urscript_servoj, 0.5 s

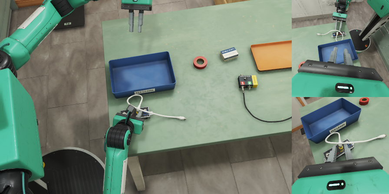R joints 27 17 -44 124 -147 74 6, 505 51 62, 45 66 -60, 83 -56 0, 25. L joints 80 50 -56 78 -54 108 -81, 596 298 272, -31 -65 -70, -86 50 -9, 22. Torso joints 553. Camera 442 -522 1173, 10 49 -87, 95 -30 -6
servoj([0.4758, 0.2945, -0.7630, 2.1725, -2.5655, 1.2983, 0.1047]) # right
rq_move(196) # right
servoj([1.3920, 0.8807, -0.9842, 1.3675, -0.9397, 1.8781, -1.4156]) # left
rq_move(204) # left
set_torso([0.553])

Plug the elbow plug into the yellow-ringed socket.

servoj([0.5100, 0.3782, -0.6428, 2.3801, -2.4276, 1.4682, 0.1762]) # right
servoj([1.3917, 0.8805, -0.9844, 1.3666, -0.9400, 1.8784, -1.4167]) # left
